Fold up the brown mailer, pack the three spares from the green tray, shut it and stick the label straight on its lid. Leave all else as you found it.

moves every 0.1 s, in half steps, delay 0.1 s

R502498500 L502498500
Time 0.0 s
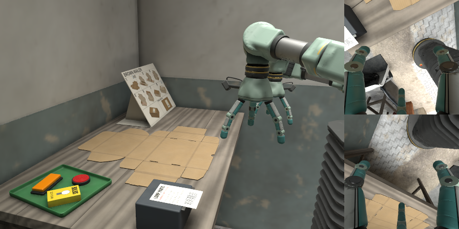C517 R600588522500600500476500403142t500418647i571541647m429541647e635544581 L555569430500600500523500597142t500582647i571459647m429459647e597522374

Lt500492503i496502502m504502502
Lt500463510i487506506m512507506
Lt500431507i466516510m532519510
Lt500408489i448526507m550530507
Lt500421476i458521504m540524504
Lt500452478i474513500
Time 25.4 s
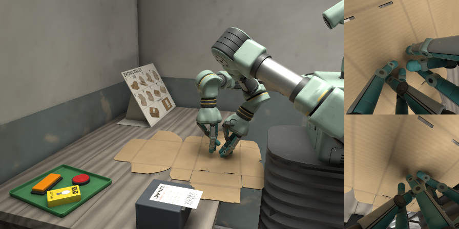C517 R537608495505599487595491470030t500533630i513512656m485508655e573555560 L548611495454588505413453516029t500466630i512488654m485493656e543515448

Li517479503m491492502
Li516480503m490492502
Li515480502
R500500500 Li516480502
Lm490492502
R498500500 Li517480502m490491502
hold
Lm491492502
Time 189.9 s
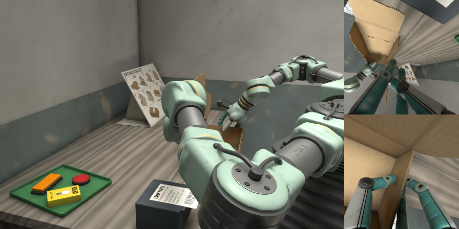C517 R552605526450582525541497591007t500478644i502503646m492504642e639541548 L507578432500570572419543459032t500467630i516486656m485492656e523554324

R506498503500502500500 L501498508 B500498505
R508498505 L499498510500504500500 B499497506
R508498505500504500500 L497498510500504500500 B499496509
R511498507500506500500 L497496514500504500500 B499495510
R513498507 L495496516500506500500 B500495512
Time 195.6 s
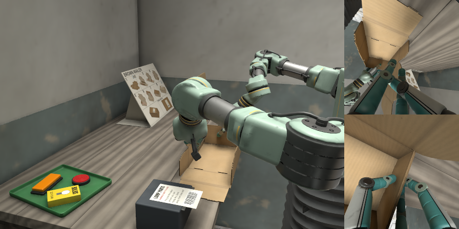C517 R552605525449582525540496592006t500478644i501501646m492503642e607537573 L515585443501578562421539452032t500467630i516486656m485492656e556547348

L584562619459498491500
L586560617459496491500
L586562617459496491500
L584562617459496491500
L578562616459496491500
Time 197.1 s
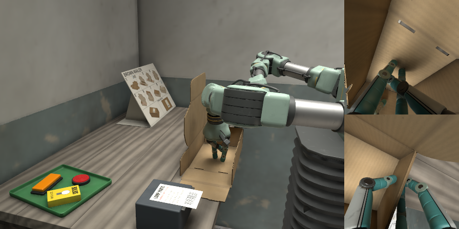C517 R551606525449583522537498593005t500480643i501503646m492504642e609539574 L542613482510598519426520435030t500467630i514487656m485492656e541544402

R488518495496492496500t500513494 Li498501499
R490510495
R490502495 Li497501499
R490496495
hold
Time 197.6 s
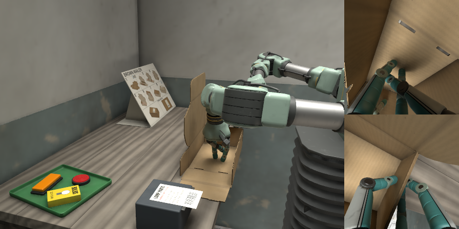C517 R551606525450585518534500594006t500482642i500504646m491505642e610540576 L542613483511598519426520436030t500467630i514487655m485492656e541544402

hold
hold
Li496501499
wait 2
R500496494
R500492496 Li496501500
R502488498
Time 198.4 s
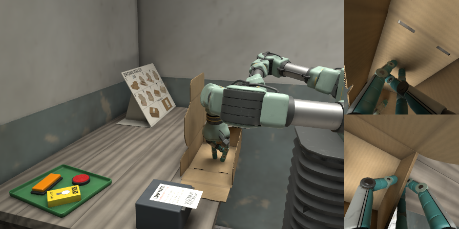C517 R550606525450585518533500594006t500482643i501504646m491505642e610540575 L542613482511598519426521436030t500467630i514487655m485492656e541544402

R502486498t500513494i476483478m519489487
R504484498t500514494
R504482500 Li497501500
Rt500515493
Ri475483478 Li496502499
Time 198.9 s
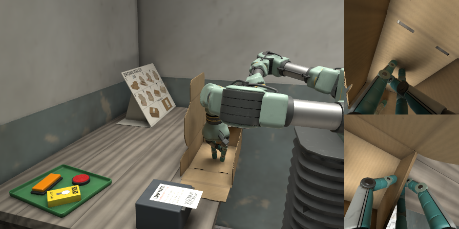C517 R550605526450585518533500594005t500480644i501503646m491504643e611539576 L541613482511598519426521436030t500467630i513487656m485492656e541544402

Li498502499
hold
Rt500516492m520490487
hold
R502496498i475484477 Li500501499m500499500
R502502498 Li501501499
R500508498 Li501501499
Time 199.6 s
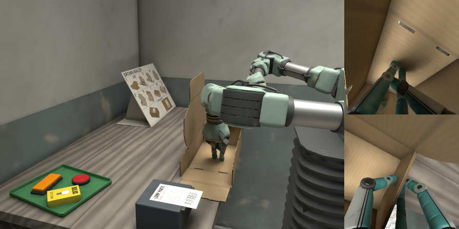C517 R550605526450585518533500594005t500480644i500502647m491503643e611538576 L542613482511598519426521436029t500467630i511488655m484493656e541544402

R500514498t500517492 Li501501499m501499500
R500514498 Li502500499
R500516498 Li502500498
R498520498 Li502500498
R496524500
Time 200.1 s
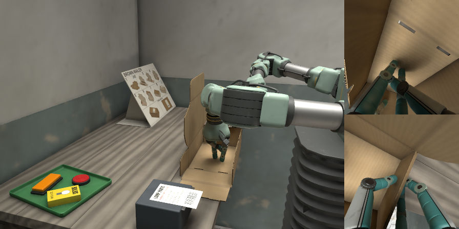C517 R550606526449584518533500594005t500481644i501503647m492504643e611540576 L542613483511598519426521435029t500467630i512488655m485492656e541544402

R496528500i474483477 Li506498500
R494532500t500515493 Li501501500
R494536500 Li500501501
R492540501 Lm499500500
R494542502t500513494 Li499502501m500501500
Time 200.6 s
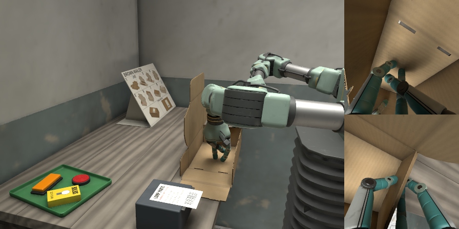C517 R550607526448584517533501594004t500483643i501503647m492504643e611541576 L542613483510598519426520435030t500467630i514487653m485492656e541544402

R494542500
R496538500
R498538500 Li499502501
R496542500
R498540500 Li503500502
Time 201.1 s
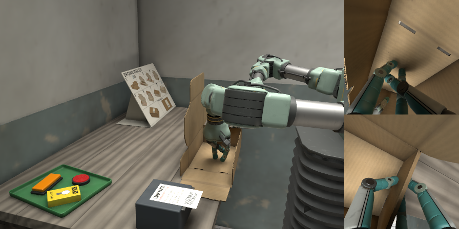C517 R549610526448584517533501594003t500484642i501503647m492504643e610543576 L542613482510598519426520435029t500467630i513487654m485492656e541544402

R498538500 Li501501501
Li499503500
Li500502500
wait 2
R500534500
R500538500
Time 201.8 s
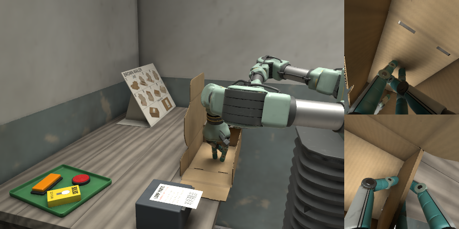C517 R549611526448584517533501594003t500485642i501503647m492504643e610544576 L542613482510598519426520435029t500467630i512488655m485492656e541544402

hold
hold
hold
R502532498
R502536498 Li501502500
R502538498
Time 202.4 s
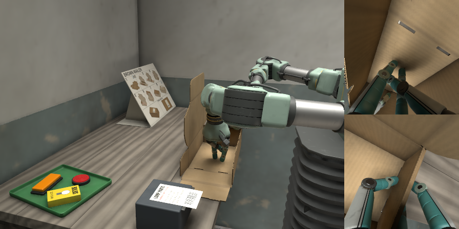C517 R548613526448584517533501594003t500484642i501503647m492504643e610545576 L542613482510598519426521435029t500467630i512488655m485492656e541544402

hold
hold
R502536500
R502538500
R502540500
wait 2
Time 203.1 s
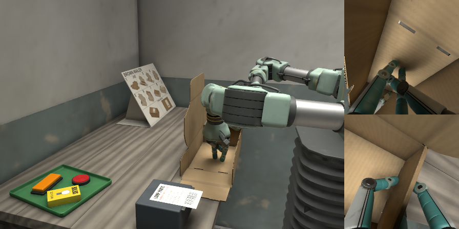C517 R548614526448584518533501594003t500485642i501504647m492505643e609546576 L542613482510598519426520435029t500467630i512488655m485492656e541544402

Li502502500
R502536500
hold
R502538500
R504542502
R504546502
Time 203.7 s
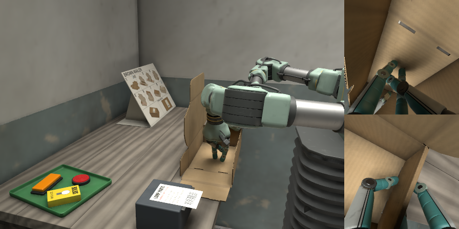C517 R548614526449584518534501594003t500485642i501504647m492505643e609546576 L542613482510598519426521435029t500467630i512488655m485492656e541544402

hold
hold
hold
hold
hold
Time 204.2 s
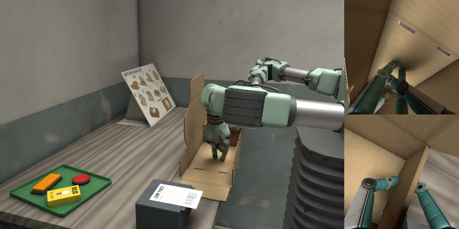C517 R548615526449584518534501594003t500485642i501504647m493505643e609546576 L542613482510598519426521435029t500467630i512488655m485492656e541544402

R504546504
R504550504
hold
R506550503
Li502503501
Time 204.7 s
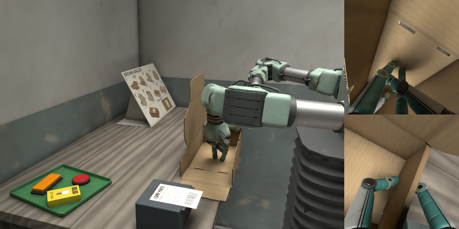C517 R548615526449584518534501594003t500485642i502504647m493505643e609546576 L542613482510598519426521435029t500467630i512487655m485492656e541544402

hold
Li503503501
Li501504500
R504532502t500505498i485490490m510494494 Li499506499
R500506496500494500500t500501500i499500500m501500500 Li498506499
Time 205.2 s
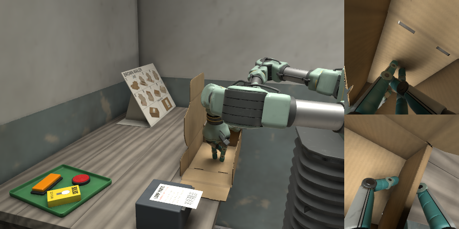C517 R548615526450585518534500594003t500485642i502504647m493505643e609546575 L542613482510598520426521435029t500467630i512488656m485492656e541544402

R497490492500492500500t500499500i501501500m499501500 Li505502500
R497482492t500497500i502500499m497501500 Li500505499
R499478492t500496500i503500499m497500500 Li501504499
R501480492t500490501i510502498m492502500 Li503502500
R501484492t500489503i520506497m488504501 Li502502500
